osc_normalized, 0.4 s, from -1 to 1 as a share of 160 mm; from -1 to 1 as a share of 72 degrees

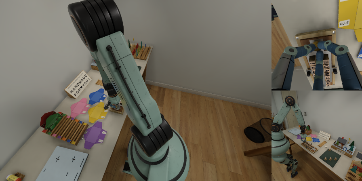R 248 -209 54, 0 -1 -100, 78 -63 1, 12, tips 0 -12 145, 14 2 145, -7 13 146. Base. Head -73 51. Camera -6 136 728, 18 -61 -77, -96 -29 0

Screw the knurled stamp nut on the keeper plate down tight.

[0.003, -0.002, 0.009, 0.002, 0.002, 0.439, 0.64, 0.000, -0.106, 0.027, 0.116, 0.073, 0.049, -0.136, 0.066, 0.051, 0.000, 0.000, 0.000, 0.000, 0.000]
